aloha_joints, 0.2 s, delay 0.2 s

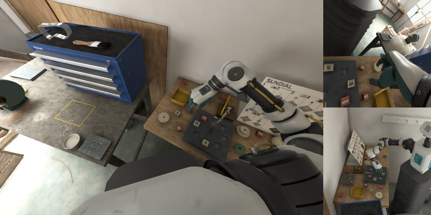R joints 6 65 129 103 -88 -55, 324 -265 215, 5 0 -100, -11 99 -1, 27, tips 15 17 124, 15 76 125, 6 44 74, -10 40 66, -21 38 59. Torso joints 437. Base. Camera 60 -23 679, 55 -14 -82, -25 -97 0
[0.106, 1.128, 2.260, 1.795, -1.530, -0.958, 0.28, 0.015, 0.017, 0.124, 0.015, 0.076, 0.125, 0.006, 0.044, 0.074, -0.010, 0.040, 0.066, -0.021, 0.038, 0.059, 0.437, 0.000, 0.000, 0.000]

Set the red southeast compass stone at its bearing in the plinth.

[0.090, 0.815, 2.361, 1.511, -1.672, -0.681, 0.28, 0.015, 0.018, 0.124, 0.015, 0.076, 0.125, 0.006, 0.044, 0.074, -0.010, 0.040, 0.066, -0.021, 0.039, 0.059, 0.437, 0.000, 0.000, 0.000]
